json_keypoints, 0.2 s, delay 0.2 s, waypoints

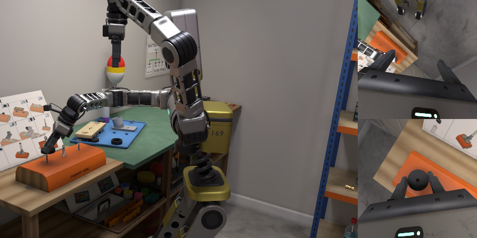R 574 -28 137, 53 10 -84, 19 -98 0, 53. L 308 148 514, 0 0 -100, 0 100 0, 110. Base. Camera 241 1430 696, -11 -95 -28, -99 10 7
{"right": {"points": [510.9, -39.6, 238.6, 567.3, 8.0, 137.2, 581.1, -63.4, 137.4]}, "left": {"points": [308.2, 147.9, 634.1, 308.1, 212.5, 513.9, 308.1, 82.5, 514.2]}, "base": [0.0, 0.0, 0.000]}

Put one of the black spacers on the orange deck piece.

{"right": {"points": [514.1, -40.5, 231.8, 572.5, 2.9, 131.3, 584.4, -58.7, 131.2]}, "left": {"points": [308.2, 146.8, 634.3, 308.1, 211.5, 514.2, 308.1, 81.5, 514.5]}, "base": [-0.7, -0.1, 0.000]}
